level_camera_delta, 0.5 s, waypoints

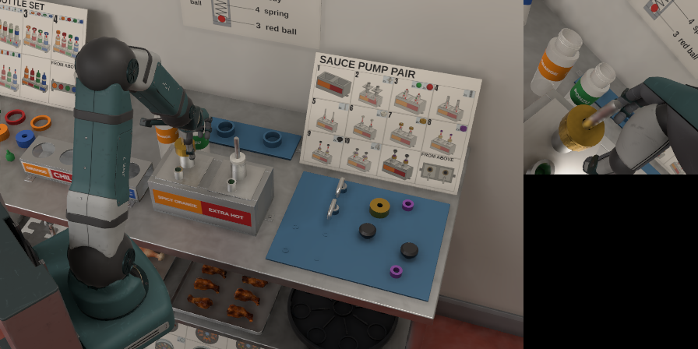R -195 1180 1273, 0 100 0, 29 0 96, 61, tips 15 9 124, 21 85 125, 4 85 125. Base. Camera 1350, -2 71 70, 100 3 0

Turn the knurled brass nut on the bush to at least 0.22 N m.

R434501507500484500499t502501500i500500500m500501500 B500500500
